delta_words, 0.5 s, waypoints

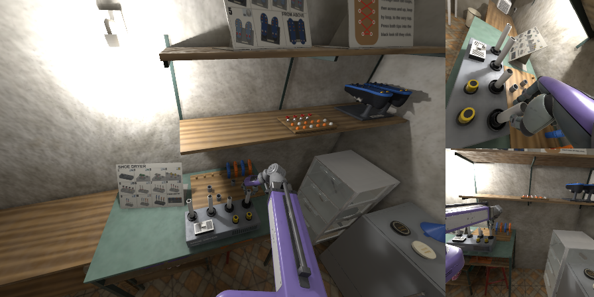R 148 716 529, 0 100 1, -92 0 38, 17, tips 15 30 122, 24 61 123, 6 63 122, -8 29 64, -17 30 56. Base. Camera 922, 0 60 80, 100 0 0

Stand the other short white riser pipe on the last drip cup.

R left 3 down 2 away 1 tipnear 1 tipright 1 close 15t502513496i499494499m500494498r500499499l501500501 B500500500
